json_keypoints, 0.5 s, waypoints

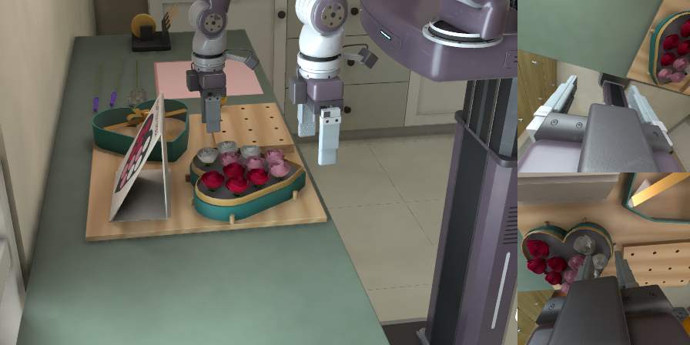R 458 -95 127, 0 0 -100, 10 -99 0, 40. L 317 251 240, -1 0 -100, 10 -100 0, 94. Base. Camera 585 1282 769, -14 -86 -48, -99 16 1
{"right": {"points": [458.3, -95.3, 247.4, 455.1, -65.3, 127.4, 461.2, -124.8, 127.3]}, "left": {"points": [318.4, 251.9, 360.2, 322.6, 194.7, 240.3, 311.4, 308.1, 240.0]}, "base": [0.0, 0.0, 0.000]}

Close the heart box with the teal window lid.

{"right": {"points": [500.0, -206.0, 243.6, 492.1, -177.7, 123.8, 506.5, -232.6, 123.3]}, "left": {"points": [318.5, 250.6, 360.4, 322.7, 193.6, 240.5, 311.5, 307.1, 240.4]}}
